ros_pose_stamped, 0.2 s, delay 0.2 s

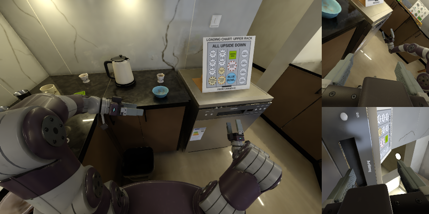R 498 -507 763, 88 -4 47, -47 1 88, 94. L 394 114 999, 30 -86 -42, -79 -47 40, 94. Base. Head 0 43. Camera 24 -2 1359, 73 0 -68, 0 -100 0
right_pose: {position: {x: 0.4979, y: -0.5067, z: 0.7633}, orientation: {x: 0.375, y: 0.356, z: 0.594, w: 0.617}}
right_gripper: {position: 0.0940}
left_pose: {position: {x: 0.3939, y: 0.1141, z: 0.9987}, orientation: {x: 0.780, y: -0.319, z: 0.358, w: 0.402}}
left_gripper: {position: 0.0940}
base: {forward: 0.0000, left: 0.0000, turn_left: 0.000}
head: {pan: 0.001, tilt: 0.751}

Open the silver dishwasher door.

right_pose: {position: {x: 0.5094, y: -0.5038, z: 0.7658}, orientation: {x: 0.370, y: 0.351, z: 0.597, w: 0.619}}
left_pose: {position: {x: 0.3946, y: 0.1145, z: 0.9983}, orientation: {x: 0.780, y: -0.319, z: 0.358, w: 0.402}}
base: {forward: 0.0001, left: 0.0001, turn_left: 0.000}
